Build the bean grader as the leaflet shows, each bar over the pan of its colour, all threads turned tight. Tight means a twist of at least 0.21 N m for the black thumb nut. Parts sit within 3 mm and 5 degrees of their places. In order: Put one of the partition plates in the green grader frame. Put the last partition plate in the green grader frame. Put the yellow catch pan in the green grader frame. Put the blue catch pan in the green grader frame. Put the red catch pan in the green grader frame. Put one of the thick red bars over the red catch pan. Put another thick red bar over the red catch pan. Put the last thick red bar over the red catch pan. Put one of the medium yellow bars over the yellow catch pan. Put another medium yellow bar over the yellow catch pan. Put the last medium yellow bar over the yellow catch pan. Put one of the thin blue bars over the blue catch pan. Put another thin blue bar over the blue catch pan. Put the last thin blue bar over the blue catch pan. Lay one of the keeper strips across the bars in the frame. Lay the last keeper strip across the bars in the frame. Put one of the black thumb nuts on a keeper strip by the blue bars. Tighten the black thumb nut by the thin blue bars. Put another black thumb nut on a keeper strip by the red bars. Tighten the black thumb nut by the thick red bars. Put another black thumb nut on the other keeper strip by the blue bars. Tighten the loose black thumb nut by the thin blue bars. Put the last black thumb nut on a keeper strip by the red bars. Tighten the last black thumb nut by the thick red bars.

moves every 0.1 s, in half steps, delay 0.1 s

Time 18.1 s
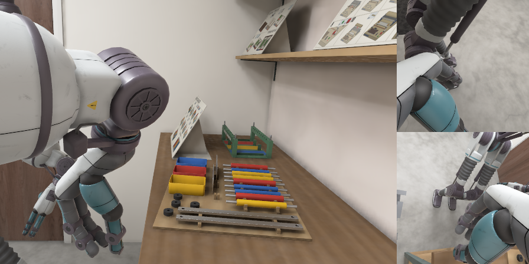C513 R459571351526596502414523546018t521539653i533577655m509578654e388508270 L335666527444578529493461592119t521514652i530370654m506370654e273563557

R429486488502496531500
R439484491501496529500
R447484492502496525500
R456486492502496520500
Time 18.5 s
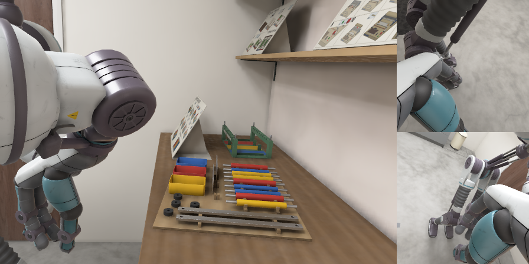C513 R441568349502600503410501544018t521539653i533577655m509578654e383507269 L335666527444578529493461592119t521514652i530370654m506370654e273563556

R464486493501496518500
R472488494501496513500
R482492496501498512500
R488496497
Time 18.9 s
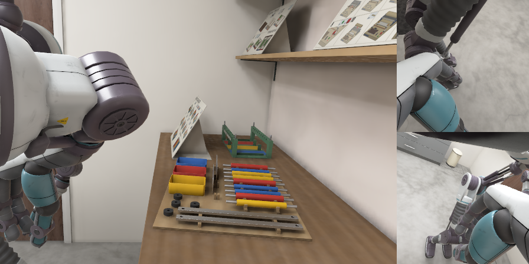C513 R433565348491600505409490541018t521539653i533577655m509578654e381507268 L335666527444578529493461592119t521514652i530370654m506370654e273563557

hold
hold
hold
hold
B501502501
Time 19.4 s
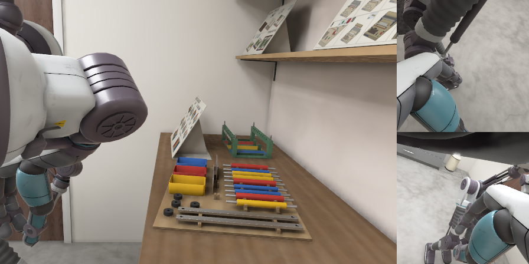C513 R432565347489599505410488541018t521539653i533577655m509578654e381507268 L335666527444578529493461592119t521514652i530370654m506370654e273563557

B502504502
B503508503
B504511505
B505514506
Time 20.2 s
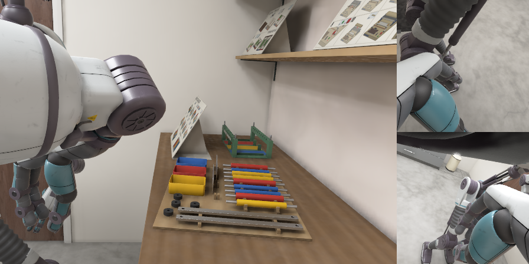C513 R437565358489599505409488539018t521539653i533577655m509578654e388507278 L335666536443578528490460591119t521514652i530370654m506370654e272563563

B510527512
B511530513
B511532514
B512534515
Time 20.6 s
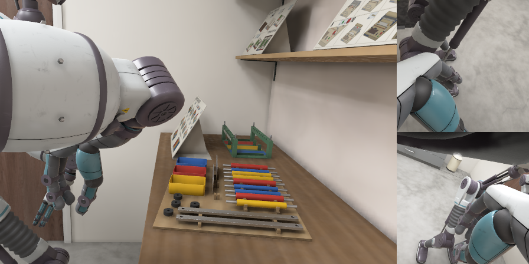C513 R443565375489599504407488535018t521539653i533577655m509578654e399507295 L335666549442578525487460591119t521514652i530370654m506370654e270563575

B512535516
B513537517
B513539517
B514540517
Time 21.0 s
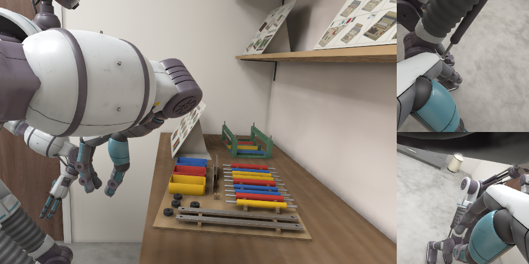C513 R449565393489599504406488531018t521539653i533577655m509578654e407507309 L334666561441578523483461590119t521514652i530370654m506370654e268563584

B514540518
B514541519
B514542518
B514542518
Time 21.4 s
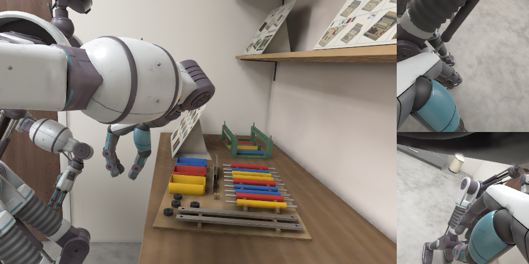C513 R456565416488599503404488526018t521539653i533577655m509578654e418507330 L332666578440578520478461589119t521514652i530370654m506370654e265563597

B514541518
B514541519
B514540518
B514539518
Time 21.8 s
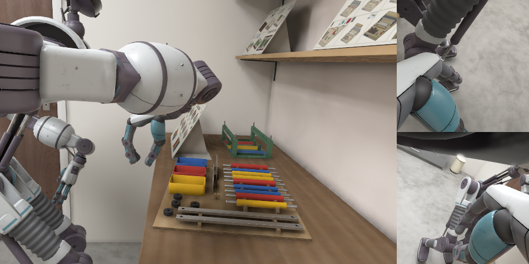C513 R461565440488599502403488521018t521539653i533577655m509578654e428507352 L329666595439578516473461588119t521514652i530370654m506370654e261563610

B513538517
B513538516
B512536515
B512534515
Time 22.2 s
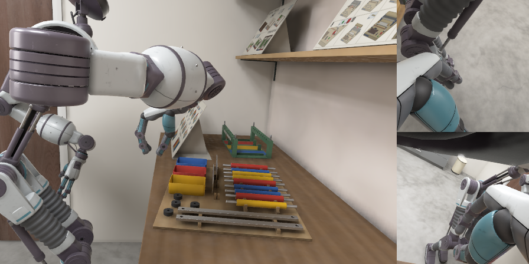C513 R466565465488599502402488516018t521539653i533577655m509578654e438507377 L325666613438578513469461586119t521514652i530370654m506370654e256563625

B511532515
B510530514
B509527512
B509525511
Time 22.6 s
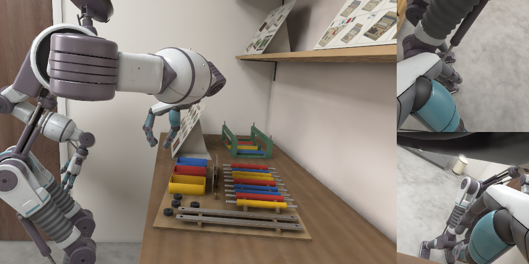C513 R468565481488599501401488512018t521539653i533577655m509578654e443507390 L321666624438578511465461585119t521514652i530370654m506370654e253563633

R499500499 B508522510
B507520509
B506517507
B505514506
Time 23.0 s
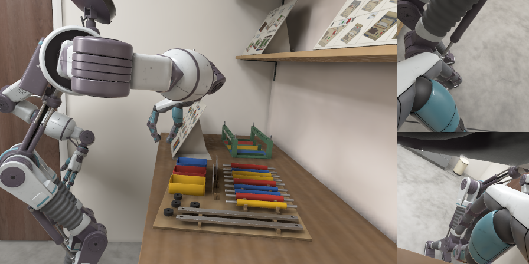C513 R469565495488599501401488509018t521539653i533577655m509578654e447507403 L319666633438578509463461584119t521514652i530370654m506370654e250563640

B504511505
B503508504
B502504502
hold
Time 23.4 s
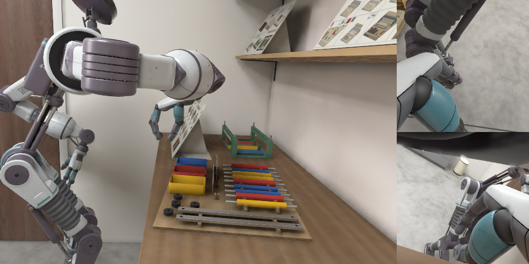C513 R469565502488599501401488507018t521539653i533577655m509578654e449507410 L317666637438578508462461584119t521514652i530370654m506370654e248563643

hold
hold
hold
hold
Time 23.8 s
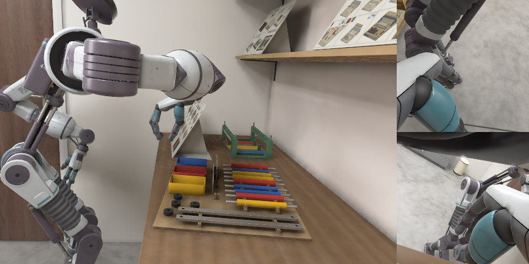C513 R469565502488599501401488507018t521539653i533577655m509578654e449507410 L317666637438578508462460583119t521514652i530370654m506370654e248563643

hold
hold
hold
E496499
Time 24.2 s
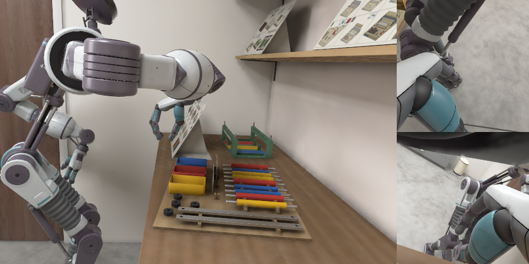C513 R469565502488599501401488507018t521539653i533577655m509578654e449507410 L317666638438578508462461583119t521514652i530370654m506370654e248563643

E477497
E447492
E412487
E384482
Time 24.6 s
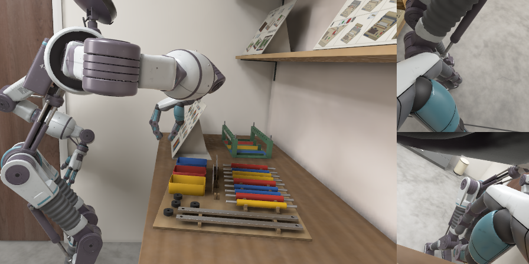C513 R469565502488599501401488507018t521539653i533577655m509578654e449507410 L317666638438578508462461583119t521514652i530370654m506370654e248563643

E370480
E374481
E395484
E429489
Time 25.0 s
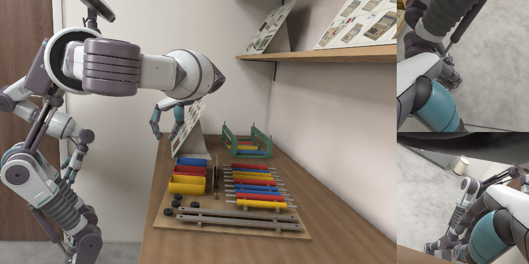C513 R469565502488599501401488507018t521539653i533577655m509578654e449507410 L317666638438578508462461583119t521514652i530370654m506370654e248563643

hold
hold
hold
hold
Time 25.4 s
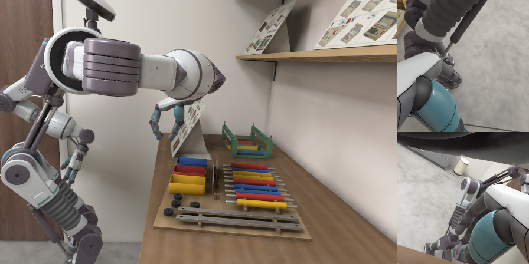C513 R469565502488599501401488507018t521539653i533577655m509578654e449507410 L317666638438578508462461583119t521514652i530370654m506370654e248563643

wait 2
R516488503
R534482506
R559502510
R577532513
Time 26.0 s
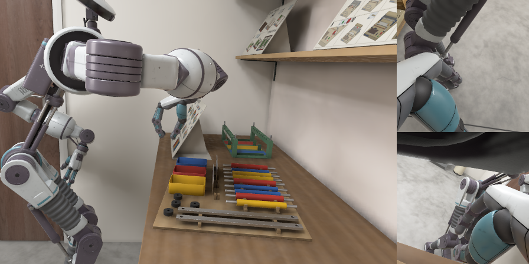C513 R474562503488599501401488507018t521539653i533577655m509578654e453507412 L317666638438578508462461583119t521514652i530370654m506370654e248563643

R589548515
R591552514
R591552514
R589552515
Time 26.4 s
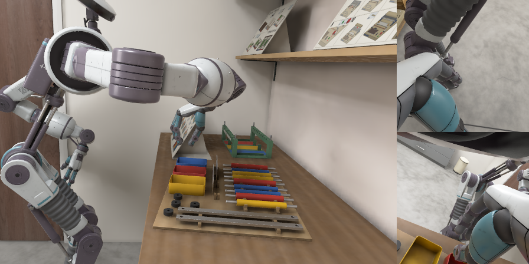C513 R490571505487599501401487507018t521539653i533577655m509578654e462511418 L317666638438578508462460583119t521514652i530370654m506370654e248563643

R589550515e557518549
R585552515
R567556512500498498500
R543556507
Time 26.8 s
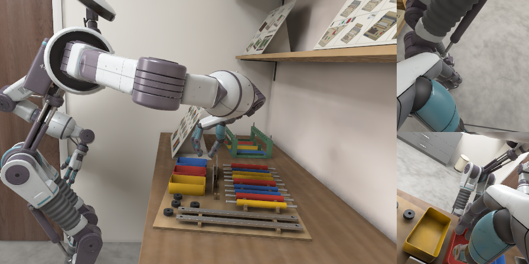C513 R510583509487599501401487507018t521539653i533577655m509578654e476517430 L317666638438578508462460583119t521514652i530370654m506370654e248563643

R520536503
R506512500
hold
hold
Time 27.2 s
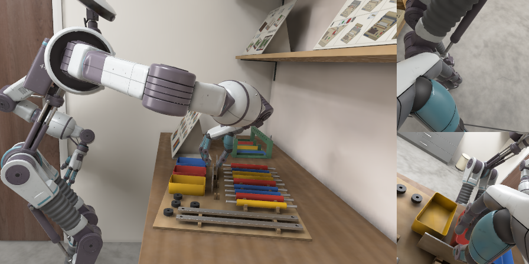C513 R514589509487599501401487507018t521539653i533577655m509578654e478519432 L317666638438578508462460583119t521514652i530370654m506370654e248563643

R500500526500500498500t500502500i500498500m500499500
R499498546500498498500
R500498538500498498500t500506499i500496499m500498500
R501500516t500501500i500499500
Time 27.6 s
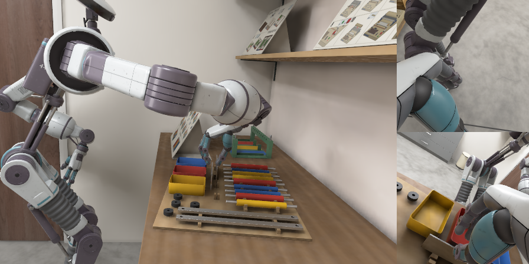C513 R514589515488599501401488506015t521540653i533576655m509577654e480520435 L317666638438578508462460583119t521514652i530370654m506370654e248563643

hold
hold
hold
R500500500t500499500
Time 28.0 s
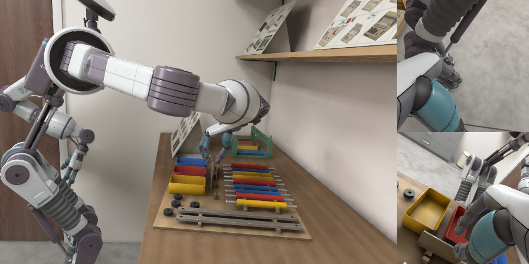C513 R514589516489599501401489506013t521542653i534575655m509576654e480520435 L317666638438578508462460583119t521514652i530370654m506370654e248563643

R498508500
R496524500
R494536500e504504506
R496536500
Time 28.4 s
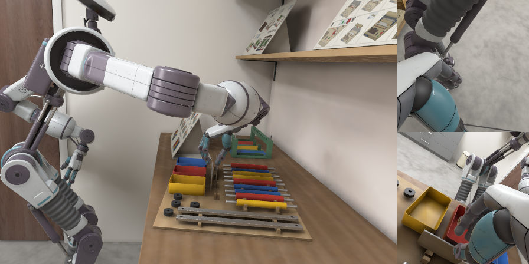C513 R514592516489599501401489506014t521541653i534575655m509576654e480520435 L317666638438578508462461583119t521514652i530370654m506370654e248563643

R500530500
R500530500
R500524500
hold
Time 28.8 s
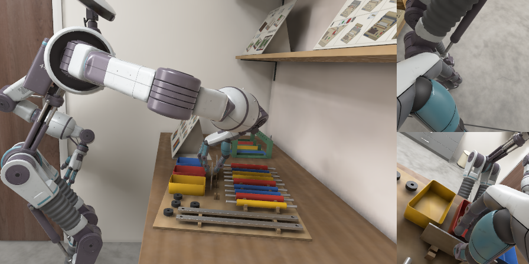C513 R513598516488599501401488506014t521541653i534575655m509576654e481522436 L317666638438578508462461583119t521514652i530370654m506370654e248563643

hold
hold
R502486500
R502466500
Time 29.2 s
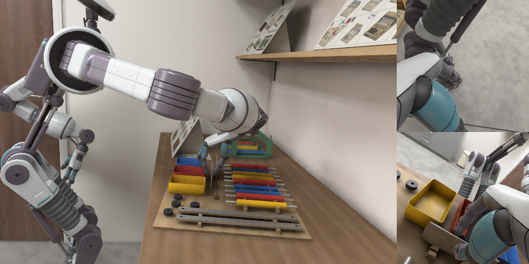C513 R513598516488599501401488506014t521541653i533575655m509576654e481522436 L317666638438578508462461583119t521514652i530370654m506370654e248563643

R500450500
R498452500
R498470500
R500490500500500502500
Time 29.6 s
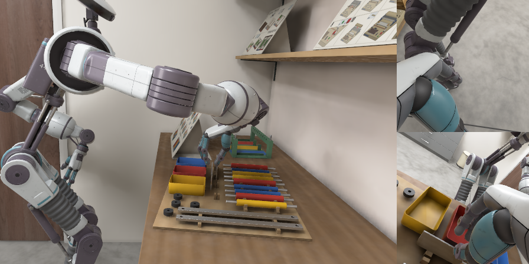C513 R513589516489599501401489506014t521541653i534575655m509576654e480520435 L317666638438578508462461583119t521514652i530370654m506370654e248563643

hold
hold
hold
R502516500
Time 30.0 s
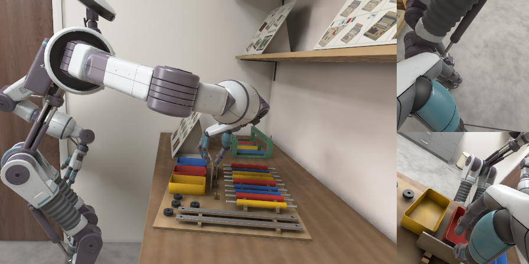C513 R513589516488599501401488506014t521541653i534575655m509576654e480520435 L317666638438578508462460583119t521514652i530370654m506370654e248563643

R504532498500500498500
R504538498e502504502
R502534500
R500530502
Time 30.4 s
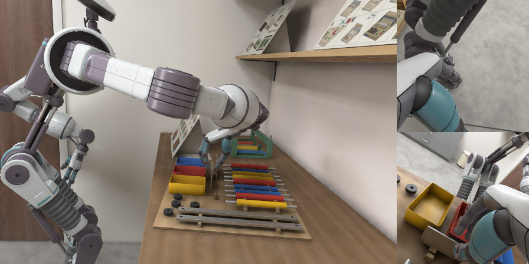C513 R514595515489599501401489506014t521541653i534575655m509576654e480521435 L317666638438578508462461583119t521514652i530370654m506370654e248563643

R498528500
R500518500
hold
hold
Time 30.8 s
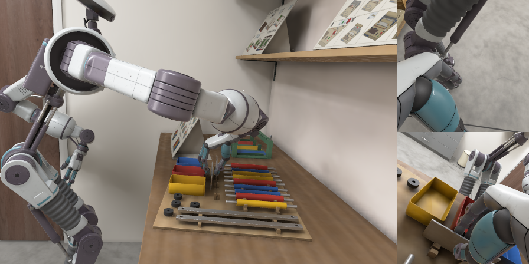C513 R514600516489599501401489506014t521541653i534575655m509575654e481522436 L317666638438578508462461583119t521514652i530370654m506370654e248563643

hold
Rt500501500i500497500m500499500
Rt500505500i500494500m500496500
hold
Ri500494499m500496500
Rt500504500i500494499m500496500
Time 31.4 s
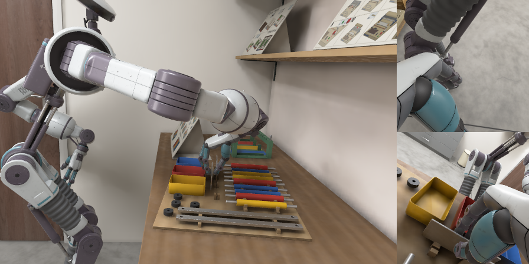C513 R514600516489599501401489506007t521544653i534570655m509573654e481522436 L317666638438578508462461583119t521514652i530370654m506370654e248563643

Rt500504500i500495500m500496500
Rt500499500i500501500m500496500
Rt500499500i500501500m500495500
Rt500507498i499495498m500498499
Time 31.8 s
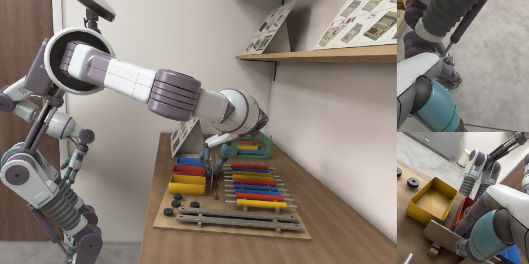C513 R514600516489599501401489506001t521546654i534567655m509568654e481522436 L317666638438578508462461583119t521514652i530370654m506370654e248563643

Rt502519494i498490497m500495497
Rt503530489i497485495m499491494
Rt504530487i496485494m499488493
Ri496485494m498487493
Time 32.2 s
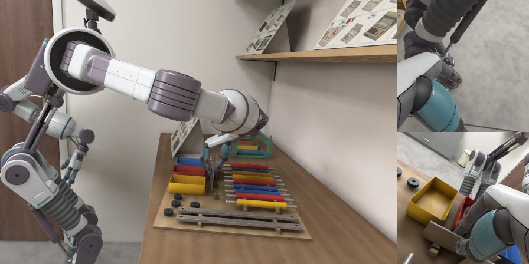C513 R514600516489599501401489506000t521548653i534565655m509567654e481522436 L317666638438578508462461583119t521514652i530370654m506370654e248563643

hold
R500496500i497484493
R500476500
R500452502502502500500
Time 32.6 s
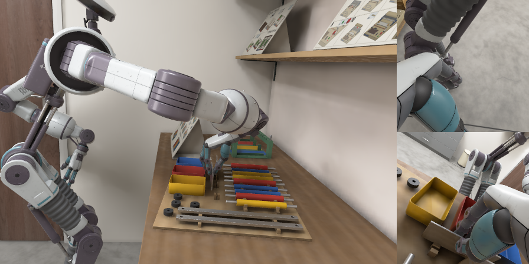C513 R514600516489599501401489506000t521549653i534565655m508567654e481522436 L317666638438578508462461583119t521514652i530370654m506370654e248563643

R501424510502508500500
R501408522500516500500e498472494
R507410548500524500500e508472505
R511422573500530502500
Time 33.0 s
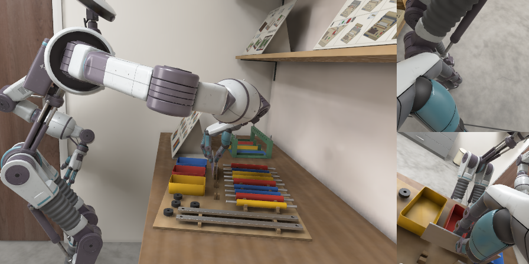C513 R514585518490599502401489511000t521549653i535564655m508567654e480518434 L317666638438578508462460583119t521514652i530370654m506370654e248563643

R514446595500532502500
R516460605500532500500
R519472609502532502500
R521474611502532500500e539500552
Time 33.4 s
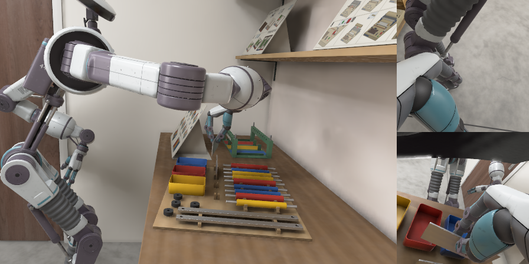C513 R517572536490599504406489533000t521549653i535564655m508567654e486517441 L317666638438578508462460583119t521514652i530370654m506370654e248563643

R525476613502534500500e537498552
R529478612502534500500e537500556
R533484610502532500500e535502556
R537486610504532498500e534500558
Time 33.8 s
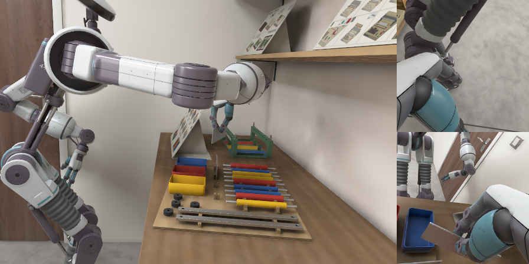C513 R522567559490599506417489554000t521549653i535564655m508567654e494517452 L317666638438578508462460583119t521514652i530370654m506370654e248563643

R539488610504534498500e532500558
R543490608502534498500e530502560
R547496605502534498500e530502564
R553496605504532498500e528498566
